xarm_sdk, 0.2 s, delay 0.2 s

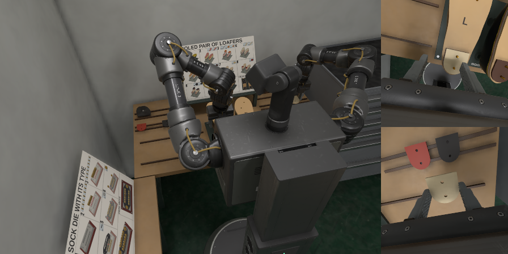R 568 -394 97, 7 0 -100, -1 -100 0, 56. L 373 94 207, 23 -1 -97, -2 -100 0, 66. Base. Camera -488 327 1057, 71 -8 -70, -18 -98 -7
right.set_servo_cartesian([567.8, -393.5, 96.8, 179.9, -3.8, -0.8])
right.set_gripper_position(431)
left.set_servo_cartesian([372.8, 94.3, 207.1, 179.9, -13.1, -1.1])
left.set_gripper_position(508)
base.move(0.0, 0.0, 0.0)

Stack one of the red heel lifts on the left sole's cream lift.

right.set_servo_cartesian([514.5, -306.5, 136.7, 180.0, -3.4, -0.8])
right.set_gripper_position(353)
left.set_servo_cartesian([413.4, 182.7, 199.3, 179.9, -11.2, -1.1])
base.move(-0.2, 0.0, 0.0)
